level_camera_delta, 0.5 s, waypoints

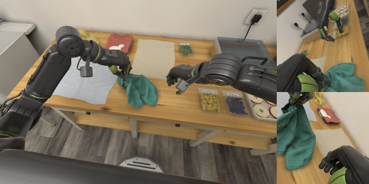R 148 433 308, 0 100 0, -46 0 89, 35, tips 15 22 124, 21 72 125, 4 72 125, -12 72 122, -27 74 109. L -60 398 336, 12 99 4, -93 12 -33, 0, tips 14 -47 123, 22 -48 125, 4 -52 126, -13 -47 122, -28 -49 109. Base. Head 8 56. Camera 1426, 0 83 55, 100 0 0

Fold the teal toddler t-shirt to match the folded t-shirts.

R500500500500500500501t500499500i500500500m500500500r500500500l500500500 L513438517506496482500t507464475i496523487m501513493r500500500l500500500 E499500
